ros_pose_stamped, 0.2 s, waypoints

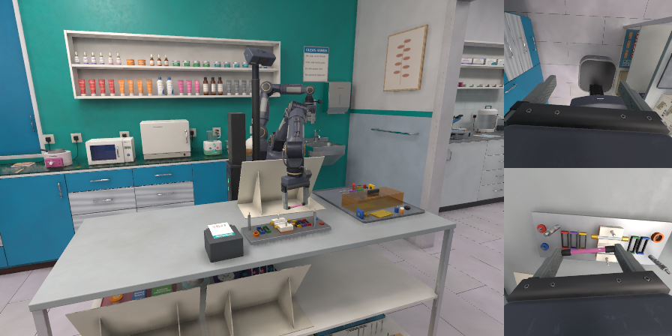R -76 -749 125, 3 -2 -100, -97 -23 -2, 91. L 419 151 385, 0 0 -100, 0 -100 0, 110. Base. Camera -527 -1747 537, 25 94 -23, 97 -26 -1
right_pose: {position: {x: -0.0763, y: -0.7491, z: 0.1246}, orientation: {x: 0.784, y: -0.620, z: 0.018, w: 0.000}}
right_gripper: {position: 0.0911}
left_pose: {position: {x: 0.4188, y: 0.1511, z: 0.3849}, orientation: {x: -1.000, y: 0.000, z: 0.001, w: 0.000}}
left_gripper: {position: 0.1100}
base: {forward: 0.0000, left: 0.0000, turn_left: 0.000}

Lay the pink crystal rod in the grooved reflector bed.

right_pose: {position: {x: -0.1304, y: -0.7368, z: 0.0741}, orientation: {x: 0.751, y: -0.660, z: 0.006, w: 0.004}}
right_gripper: {position: 0.0863}
left_pose: {position: {x: 0.4193, y: 0.1510, z: 0.3847}, orientation: {x: -1.000, y: 0.000, z: 0.000, w: 0.000}}
base: {forward: 0.0006, left: -0.0002, turn_left: 0.000}
